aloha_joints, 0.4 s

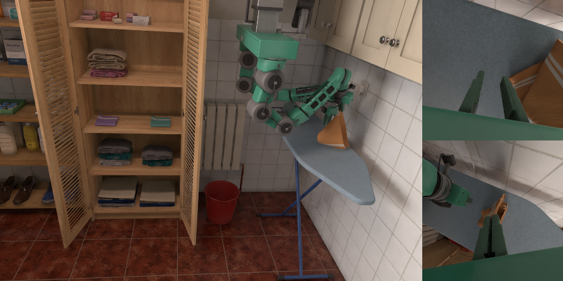R joints -7 -12 58 93 77 -150 -140, 470 -123 1121, 37 28 -89, 61 -79 0, 2. L joints -23 -3 68 43 53 -138 -105, 482 28 963, 0 0 -100, -1 -100 0, 33. Torso joints 419. Base. Camera -448 -1680 1705, 11 89 -44, 99 -9 6
[-0.406, -0.050, 1.182, 0.752, 0.918, -2.407, -1.826, 0.32, -0.116, -0.217, 1.016, 1.622, 1.350, -2.626, -2.441, 0.02, 0.419, 0.000, 0.000, 0.000]

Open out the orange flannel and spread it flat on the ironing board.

[-0.406, -0.051, 1.182, 0.753, 0.916, -2.406, -1.826, 0.32, -0.067, -0.272, 1.131, 1.750, 1.470, -2.574, -2.430, 0.00, 0.419, 0.000, 0.000, 0.000]
